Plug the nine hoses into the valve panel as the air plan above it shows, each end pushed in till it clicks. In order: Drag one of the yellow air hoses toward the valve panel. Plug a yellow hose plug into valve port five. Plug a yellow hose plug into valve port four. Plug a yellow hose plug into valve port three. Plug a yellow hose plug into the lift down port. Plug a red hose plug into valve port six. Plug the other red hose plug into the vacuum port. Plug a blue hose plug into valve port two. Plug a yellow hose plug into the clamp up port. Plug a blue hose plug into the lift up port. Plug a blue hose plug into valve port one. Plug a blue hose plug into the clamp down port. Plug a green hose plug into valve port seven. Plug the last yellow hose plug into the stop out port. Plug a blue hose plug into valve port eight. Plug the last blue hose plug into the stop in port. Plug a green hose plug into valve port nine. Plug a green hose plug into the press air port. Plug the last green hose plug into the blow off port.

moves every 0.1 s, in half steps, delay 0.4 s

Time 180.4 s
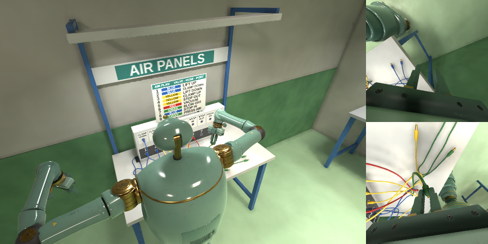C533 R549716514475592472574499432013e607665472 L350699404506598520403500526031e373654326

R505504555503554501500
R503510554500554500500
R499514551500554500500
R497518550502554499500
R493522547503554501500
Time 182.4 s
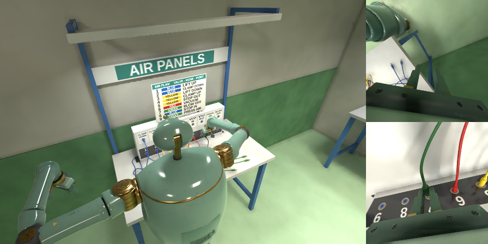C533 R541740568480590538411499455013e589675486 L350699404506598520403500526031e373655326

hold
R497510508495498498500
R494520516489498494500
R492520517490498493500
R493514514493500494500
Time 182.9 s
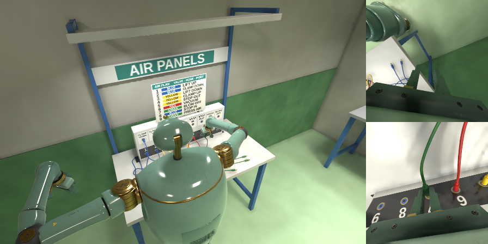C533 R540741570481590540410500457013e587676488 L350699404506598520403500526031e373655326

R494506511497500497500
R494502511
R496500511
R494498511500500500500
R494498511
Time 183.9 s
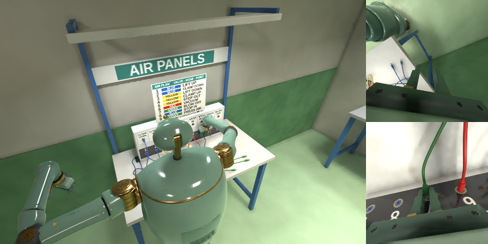C533 R537746576485594531410500456013e573679494 L350699404506598520403500526031e373655326

hold
R500500500504500500486
R501500502511500504500
R501500502511500506500
hold
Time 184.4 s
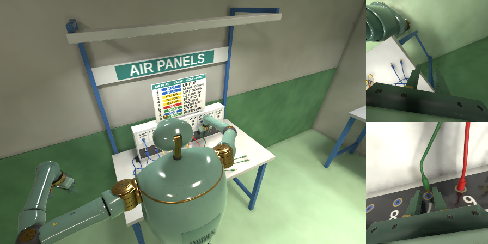C533 R537745577484594531410499456028e572679494 L350699404506598520403500526031e373655326

hold
hold
R501498497500500500486
hold
hold
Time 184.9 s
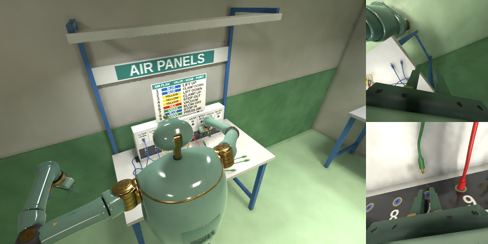C533 R536745577482591537410500456014e575680493 L350699404506598520403500526031e373655326

hold
R499500503
R497500508
R497498508
R497498503
hold
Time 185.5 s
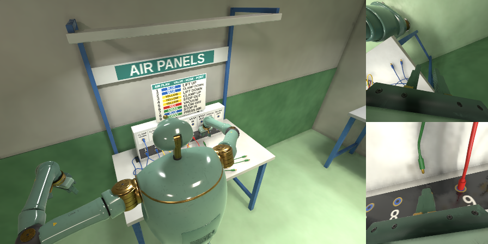C533 R537745577482591537410500456000e576680493 L350699404506598520403500526031e373655326

hold
hold
hold
hold
R503498501
hold
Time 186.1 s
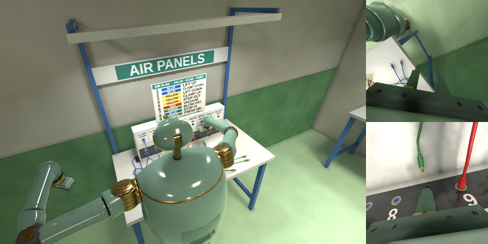C533 R536745579482591537410500456000e574680493 L350699404506598520403500526031e373655326

hold
hold
hold
R500498500500500500521
hold
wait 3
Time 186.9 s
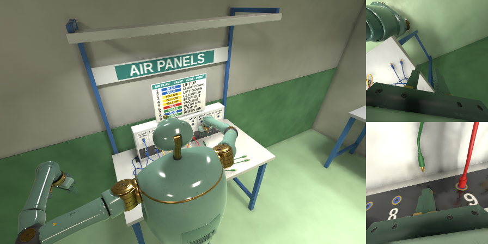C533 R536745579482591537410500456000e574680493 L350699404506598520403500526031e373655326

R504498494
R506498489500500500479
R505500491
hold
hold
hold
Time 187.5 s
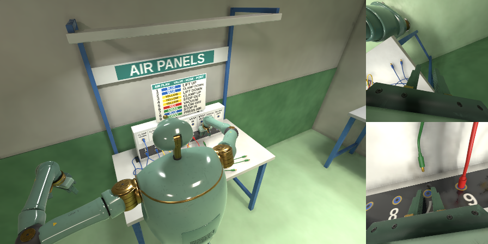C533 R537745578482591537410500456021e574680493 L350699404506598520403500526031e373655326

R499500503
R496500506
R495498509
R494498507
hold
hold
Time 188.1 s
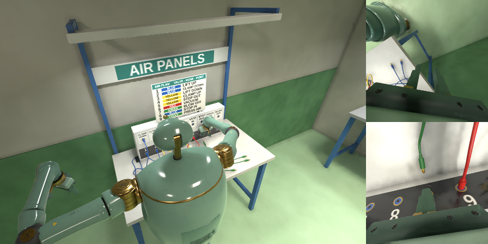C533 R537745578482591537410500456000e575680493 L350699404506598520403500526031e373655326

hold
R499500503501500502531
hold
hold
hold
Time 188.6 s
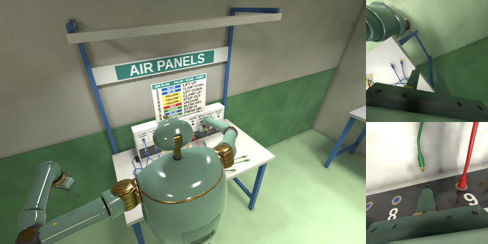C533 R536745579482591537410500456000e573680493 L350699404506598520403500526031e373655326

R511486499
R516458486502500499500e538472491
R521444460502502499500
R535452429502506499500
R537472423500508500500
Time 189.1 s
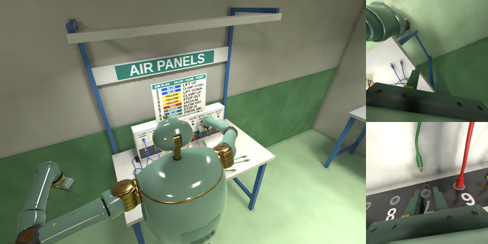C533 R536744578482591536410499456031e573680493 L350699404506598520403500526031e373655325

R525492440501512502500
R515516460503514501500
R511538471501510502500
R507538481
R505520491500502500500
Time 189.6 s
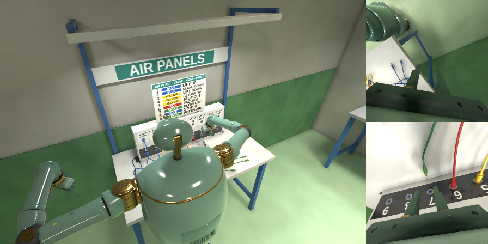C533 R543734565484590540408500461031e591672486 L350699404506598520403500526031e373654326

hold
hold
hold
R502514499508498503500
R502528499516496506500
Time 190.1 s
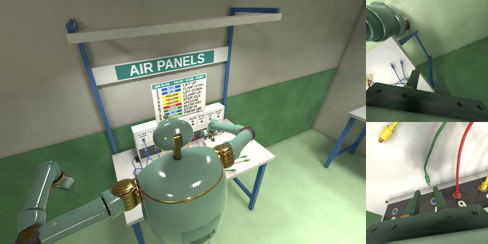C533 R545740559485590542406500467031e596673481 L350699404506598520403500526031e373654326

R502536499519496509500
R499538503519496509500
R495538509513498505500
R492536517
R490536520503500501500
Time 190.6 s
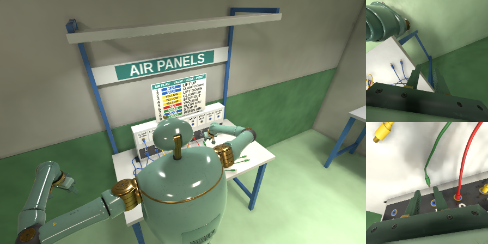C533 R545745559482586548406500465031e598674480 L350699404506598520403500526031e373654326

R490534522
R493532523
R492534521e471514518
R491530519
R492520517
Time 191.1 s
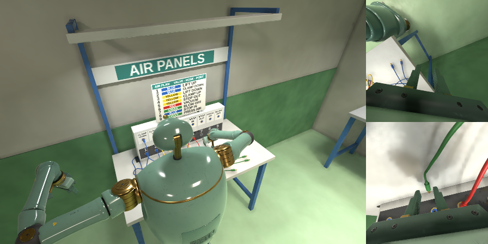C533 R543754562479581555407500463031e595680481 L350699404506598520403500526031e373654326

R498512505
R500504500
hold
hold
R503502501505500502500
